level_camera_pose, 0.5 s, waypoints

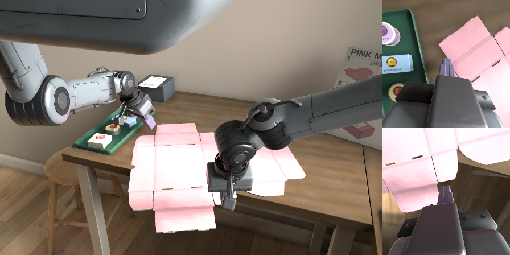R 76 531 616, -2 95 31, 100 0 6, 0. L -143 533 1007, 33 87 37, 75 0 -66, 0. Base. Camera 1289, 0 48 88, 100 1 0
R519633404498595531600500506000 L464633502533587537575500434000 B500500500

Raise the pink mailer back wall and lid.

R518642403498595531600501506000 L463638502
